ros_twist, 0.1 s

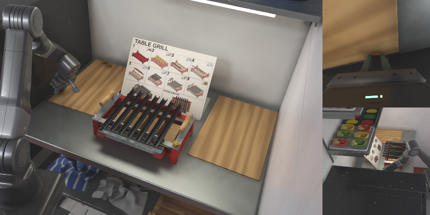R 638 84 26, 25 43 -87, -87 50 0, 26. Base. Camera -566 -554 982, 78 8 -62, 15 -99 6

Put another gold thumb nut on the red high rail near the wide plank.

twist: {linear: {x: 0.001, y: 0.001, z: 0.078}, angular: {x: 0.00, y: 0.00, z: -0.04}}
gripper: {position: 0.000}
cmd_vel: {linear: {x: 0.000, y: 0.000}, angular: {z: 0.00}}
